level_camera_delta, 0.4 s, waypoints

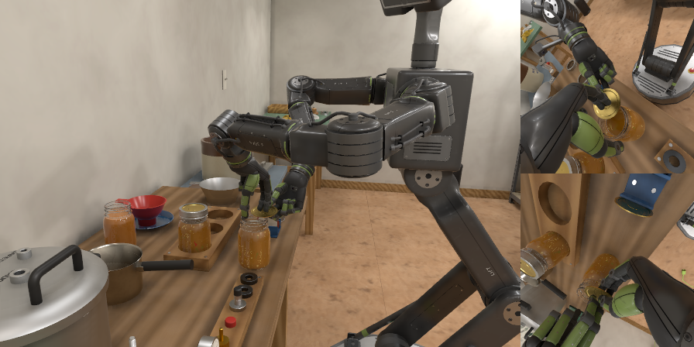R 24 367 964, -53 6 -85, -6 99 11, 0, tips 16 40 124, 24 54 125, 7 52 125, -10 43 56, -22 42 51. L -11 349 908, -5 100 -8, -51 -10 -85, 66, tips 15 -6 125, 24 -87 125, 7 -87 125, -10 -40 66, -22 -39 60. Base. Camera 500, 0 27 96, 100 -1 0

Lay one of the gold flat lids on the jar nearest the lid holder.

R500500500500500500508t500494500i501505500m500505500r500500500l501499501 L501502499499500500501t500500500i500499500m500500501r500500499l500500500 B500500500
